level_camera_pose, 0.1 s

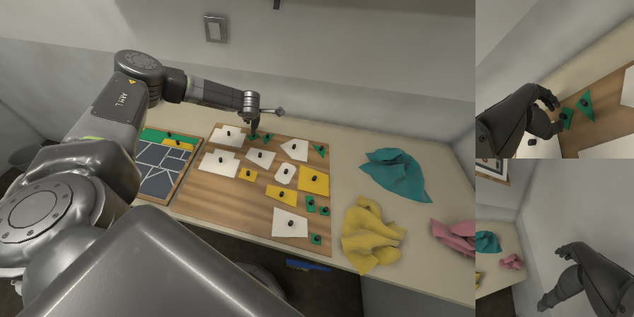R 583 -20 -29, 0 100 0, 89 0 45, 96, tips 15 -12 123, 21 106 124, 4 106 125, -13 107 122, -28 104 102. L 67 549 584, 0 100 0, -18 0 -98, 26, tips 15 -26 124, 24 -67 126, 6 -67 126, -10 -40 66, -21 -39 59. Base. Head 33 52. Camera 602, 0 79 61, 100 0 0
R646495243500600500589500545096t500500500i500500500m500500500r500500500l500500500 L517637396500600500482500402026t500500500i500500500m500500500r500500500l500500500 B500500500 E500500

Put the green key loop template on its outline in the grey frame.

L517640396500600500482500402018t500496500i500506500m501505500
